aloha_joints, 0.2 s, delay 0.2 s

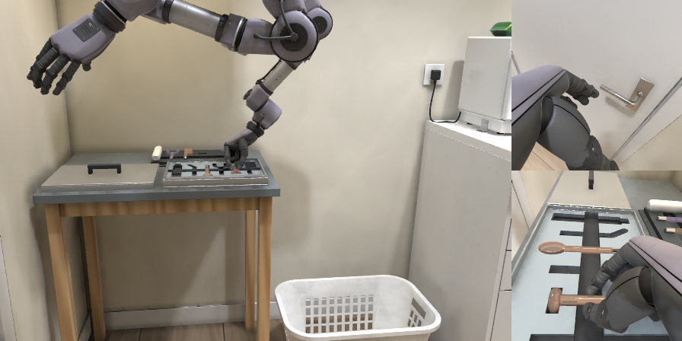R joints -40 16 83 93 -21 -53, 94 -254 26, -1 48 -88, 99 -12 -8, 1, tips 16 34 124, 21 56 126, 5 45 64, -12 42 57, -28 39 52. L joints -27 3 136 -10 -65 80, 370 293 369, 50 -43 -76, -49 -86 16, 96, tips 15 12 123, 26 -105 124, 5 -106 125, -16 -106 122, -40 -102 103. Torso joints 737. Base. Camera -90 1201 439, 8 -96 -28, -100 -8 1
[-0.469, 0.046, 2.373, -0.180, -1.135, 1.391, 1.00, 0.015, 0.012, 0.123, 0.026, -0.105, 0.124, 0.005, -0.106, 0.125, -0.016, -0.106, 0.122, -0.040, -0.102, 0.103, -0.702, 0.272, 1.441, 1.625, -0.359, -0.929, 0.01, 0.016, 0.034, 0.124, 0.021, 0.056, 0.126, 0.005, 0.045, 0.064, -0.012, 0.042, 0.057, -0.028, 0.039, 0.052, 0.737, 0.000, 0.000, 0.000]

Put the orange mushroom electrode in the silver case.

[-0.469, 0.047, 2.373, -0.179, -1.135, 1.391, 1.00, 0.015, 0.012, 0.123, 0.026, -0.105, 0.124, 0.005, -0.106, 0.125, -0.016, -0.106, 0.122, -0.040, -0.102, 0.103, -0.700, 0.273, 1.437, 1.627, -0.361, -0.931, 0.04, 0.015, 0.032, 0.124, 0.021, 0.058, 0.126, 0.005, 0.044, 0.064, -0.011, 0.041, 0.058, -0.027, 0.038, 0.053, 0.737, 0.000, 0.000, 0.000]
